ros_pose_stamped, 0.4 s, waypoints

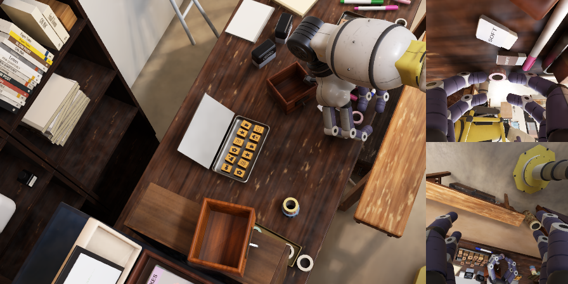R 550 -61 202, 7 16 -98, -93 37 0, 202, tips 29 -117 235, 29 116 235, -29 116 235, -29 -116 235. L 663 350 21, -46 -40 -80, 66 -75 0, 49, tips 29 37 211, 29 -37 211, -29 -37 211, -29 37 211. Camera 200 794 1279, 40 0 -92, -29 -95 -12
right_pose: {position: {x: 0.5497, y: -0.0606, z: 0.2016}, orientation: {x: -0.558, y: 0.825, z: 0.048, w: 0.074}}
right_gripper: {position: 0.2017}
right_thumb: {thumb_x: 0.0295, thumb_y: -0.1166, thumb_z: 0.2346}
right_index: {index_x: 0.0295, index_y: 0.1164, index_z: 0.2347}
right_middle: {middle_x: -0.0295, middle_y: 0.1164, middle_z: 0.2347}
right_ring: {ring_x: -0.0295, ring_y: -0.1164, ring_z: 0.2347}
left_pose: {position: {x: 0.6630, y: 0.3504, z: 0.0211}, orientation: {x: 0.887, y: 0.334, z: -0.300, w: 0.110}}
left_gripper: {position: 0.0487}
left_thumb: {thumb_x: 0.0291, thumb_y: 0.0374, thumb_z: 0.2115}
left_index: {index_x: 0.0295, index_y: -0.0369, index_z: 0.2111}
left_middle: {middle_x: -0.0295, middle_y: -0.0372, middle_z: 0.2114}
left_ring: {ring_x: -0.0295, ring_y: 0.0373, ring_z: 0.2114}

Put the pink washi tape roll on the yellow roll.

right_pose: {position: {x: 0.5499, y: -0.0600, z: 0.2018}, orientation: {x: -0.558, y: 0.825, z: 0.048, w: 0.073}}
right_index: {index_x: 0.0295, index_y: 0.1163, index_z: 0.2347}
right_middle: {middle_x: -0.0295, middle_y: 0.1163, middle_z: 0.2347}
right_ring: {ring_x: -0.0295, ring_y: -0.1163, ring_z: 0.2347}
left_pose: {position: {x: 0.6629, y: 0.3502, z: 0.0182}, orientation: {x: 0.887, y: 0.333, z: -0.301, w: 0.112}}
left_gripper: {position: 0.0342}
left_thumb: {thumb_x: 0.0297, thumb_y: 0.0270, thumb_z: 0.2104}
left_index: {index_x: 0.0295, index_y: -0.0279, index_z: 0.2110}
left_middle: {middle_x: -0.0295, middle_y: -0.0282, middle_z: 0.2104}
left_ring: {ring_x: -0.0295, ring_y: 0.0283, ring_z: 0.2104}
